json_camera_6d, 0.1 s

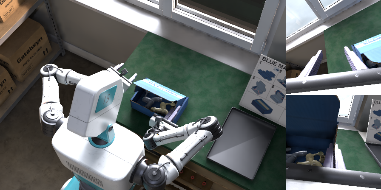R 168 65 1960, 51 -55 66, 85 45 -29, 2. L -74 -121 1993, 31 -35 88, 78 62 -3, 74. Base. Camera 2549, -3 -52 -85
{"right": {"position": [0.168, 0.065, 1.960], "rotation": [0.137, -0.706, -0.695, 0.848, 0.446, -0.285], "gripper": 0.002}, "left": {"position": [-0.074, -0.121, 1.993], "rotation": [0.538, -0.702, -0.467, 0.782, 0.622, -0.034], "gripper": 0.074}, "base": [0.000, 0.000, 0.000]}

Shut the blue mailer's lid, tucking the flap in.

{"right": {"position": [0.168, 0.065, 1.961], "rotation": [0.139, -0.709, -0.691, 0.848, 0.446, -0.287], "gripper": 0.000}, "left": {"position": [-0.068, -0.131, 1.973], "rotation": [0.715, -0.594, -0.368, 0.628, 0.777, -0.036], "gripper": 0.081}, "base": [0.000, 0.000, 0.000]}
